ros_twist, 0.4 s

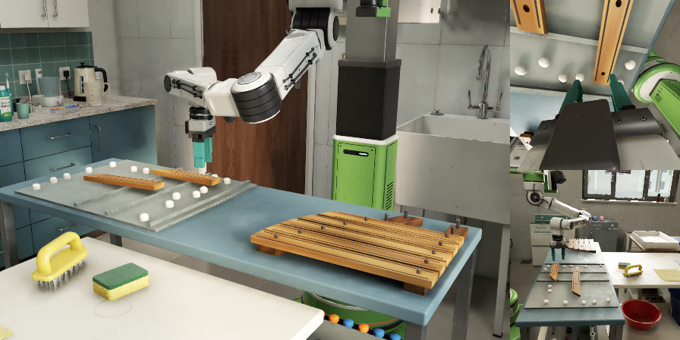R 507 -252 88, 0 0 -100, -95 -32 0, 51. Base. Camera 1677 675 470, -81 -52 -27, -54 84 0

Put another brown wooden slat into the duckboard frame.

twist: {linear: {x: -0.040, y: -0.148, z: -0.015}, angular: {x: 0.00, y: 0.00, z: -0.71}}
gripper: {position: 0.051}
cmd_vel: {linear: {x: 0.000, y: 0.000}, angular: {z: 0.000}}
